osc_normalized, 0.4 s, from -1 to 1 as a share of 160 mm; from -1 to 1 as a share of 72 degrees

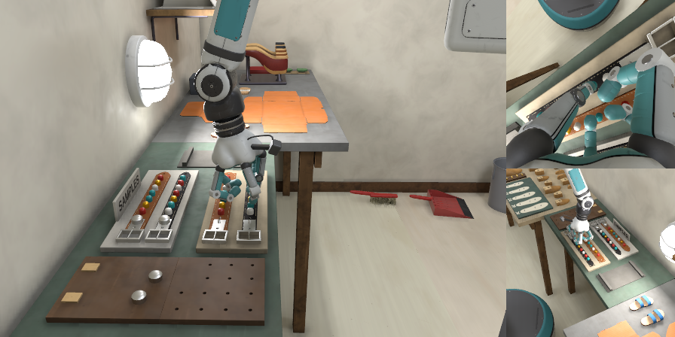R 491 97 29, -22 -11 -97, 88 41 -25, 21, tips 0 -1 148, 26 -8 108, 16 22 108, -16 22 108, -26 -8 108. Base. Camera 134 798 437, 41 -82 -40, -90 -44 -1

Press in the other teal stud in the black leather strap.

[-0.001, 0.004, 0.028, 0.001, -0.002, 0.000, 0.74, 0.000, 0.000, 0.000, 0.000, 0.000, 0.000, 0.000, 0.000, 0.000, 0.000, 0.000, 0.000, 0.000, 0.000, 0.000, -0.002, -0.001, 0.000]
